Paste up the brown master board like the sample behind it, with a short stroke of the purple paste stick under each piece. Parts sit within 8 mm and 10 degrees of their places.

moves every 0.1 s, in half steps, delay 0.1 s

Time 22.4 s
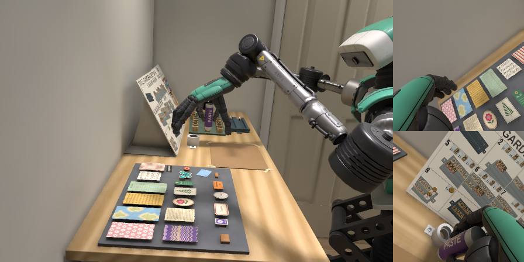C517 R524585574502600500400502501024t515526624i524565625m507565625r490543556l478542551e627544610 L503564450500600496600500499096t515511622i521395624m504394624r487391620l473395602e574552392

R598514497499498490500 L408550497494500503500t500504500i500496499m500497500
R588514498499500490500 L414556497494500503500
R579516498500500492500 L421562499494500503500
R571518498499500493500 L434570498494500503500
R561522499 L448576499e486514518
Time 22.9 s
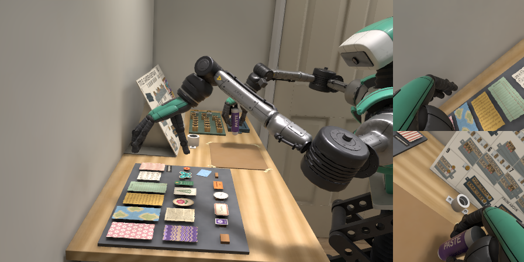C517 R547589574508600500400508501024t515526624i524566625m507565625r490543556l478542551e641546616 L482577449500600492600499499096t515514622i521392623m504392625r487391620l473395602e567556400

R545526499 L467574500497500503500
R530528500 L485566498
R516526499t502515496 L494556500
R504524499 L500544500
R500518500 L500530500
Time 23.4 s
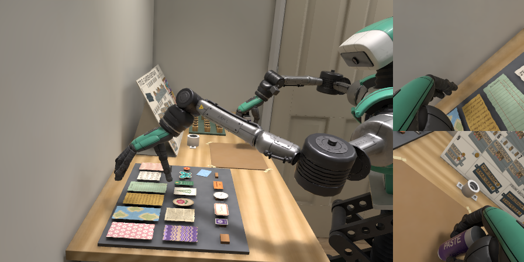C517 R557596574510599500401510501024t515526624i524566625m507565625r490543556l478542551e649549619 L474597449500599489600500499096t515514622i521392623m504391625r487391620l472395602e566561402

R500514500 L500520500
R501512499
R501510499
R500506500
R500504500
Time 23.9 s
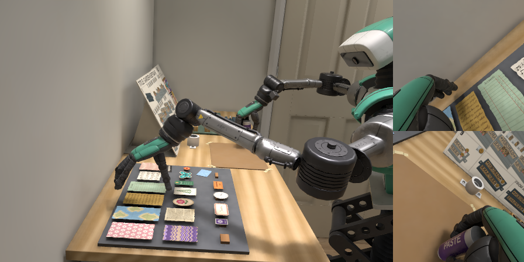C517 R557600574510599500401510501024t515526624i524566625m507565625r490543556l478542551e649550619 L474601449499599489600501499096t515514622i521392623m504391625r487391620l472395602e566562402

hold
hold
hold
R500500500
R500502500
hold
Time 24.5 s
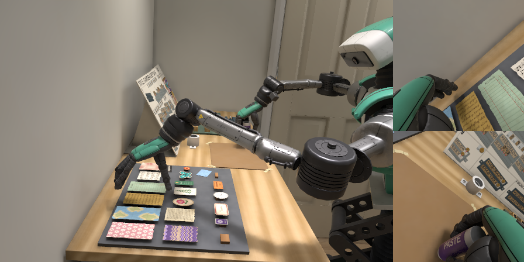C517 R557600574510599500401510501024t515526624i524566625m507565625r490543556l478542551e649550619 L474600449499599489600501499096t515514622i521392623m504391625r487391620l472395602e566562402

Rt503515496i498491497m499494498
hold
hold
R493500501t502517495i498490497 L500506500
R484500501t502518495i498489497m500493497 L500514497
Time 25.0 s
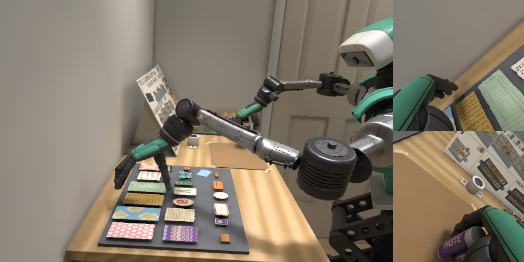C517 R557600574510599500401510501024t516526624i524566625m506564625r490543556l478542551e648550619 L474601449499599489600501499096t515514622i521392623m504391625r487391620l472395602e566562402

R482500501 L499526496
R482500501t501519495 L499534496500498500500
R482500501e485492495 L499534499
R483498499 L500530500
R489492499 L500520500
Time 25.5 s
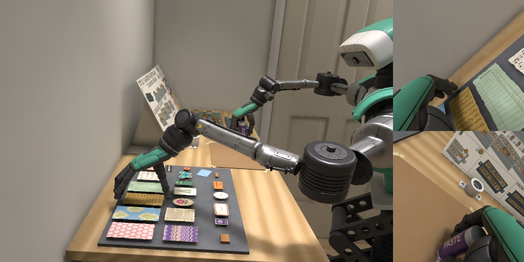C517 R552600574511599500401511501023t516526624i523566625m506564624r490543556l478542551e644549618 L474608448500599489600500500096t515514622i521392623m504391625r487391620l472395602e567564402

R496486501t501518495m500494498 L500512500
R501472507t501517495 L500508500
R504464516t500516496i499490497 Lt501500500
R505464536
R509470551t500515496m500494498
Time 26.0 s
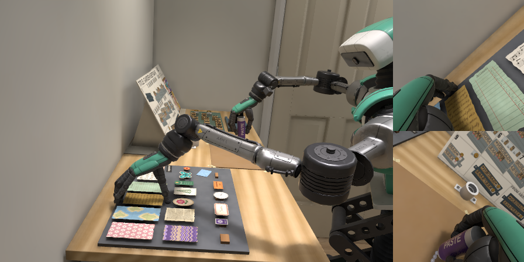C517 R552595575510599500401510501024t516526624i523566625m506564625r490543556l478542551e645548618 L474610448499599489600501500096t514515622i521392623m504392624r487391620l472395602e567564402

R507478553m500495498 Lt501499500
R505486547t501515496i499491498 Lm501499500
R503492533
R502496520501500499500
R501498510
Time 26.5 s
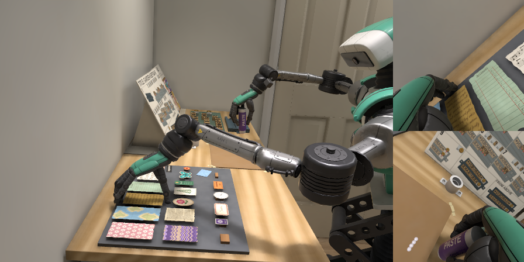C517 R554590587510599499401510501024t515526624i524566626m506564625r490543556l478542551e651547620 L474610448499599489600502500096t515515622i521392623m504392624r487391620l472395602e567564402

Rt501513497 Lm501499500
Rt501512497i498492497m500495498 Lt502499501
hold
Ri498492498m500496499 Lt502498501
Rt501514496m500495498
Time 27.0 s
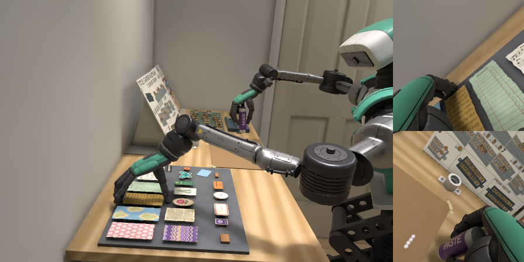C517 R554590589511599500401511501024t515526624i524565625m506564625r490543556l478542551e652547620 L474610448499599489600501500096t515515622i521392623m504392624r487391620l472395602e567564402

R499500499t501516496i499491498m500494498
R497500497i499490497
Rt501515496 Lt501498500
Rt501514496
R499500501
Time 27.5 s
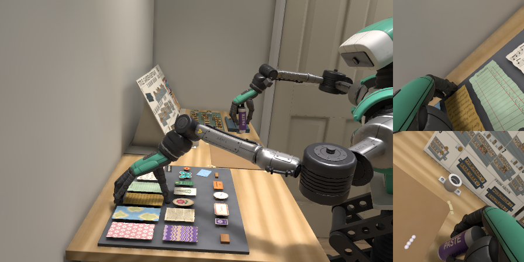C517 R554590588511599500401511501024t515526624i524565625m506564625r490543556l478542551e651547620 L474610448499599489600501500096t515515622i521392623m504392624r487391620l472395602e567564402

hold
L500504500t500496502i500507502m500504501r500505501l500504503
L500500500
Rt502516496 L500498500i500505502
Lt500495502i500503501m500504501r500504500
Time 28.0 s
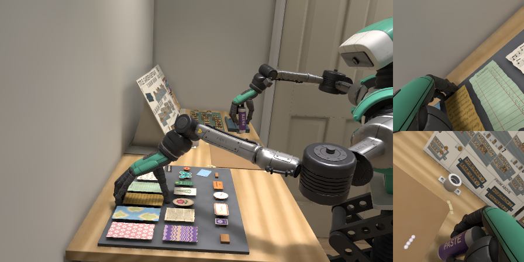C517 R554590589511599500401511501024t515526624i524565625m506564625r490543556l478542551e651547620 L474610448499599489600501500096t515513623i521397625m504393625r487395621l472398603e567564402

Lm500505500l500499500
Lt501500500i500501500m500501500r500503500
L500500500r500504500l500504502
Ll500504502
Lt500498501i500502501m500500501r500503500
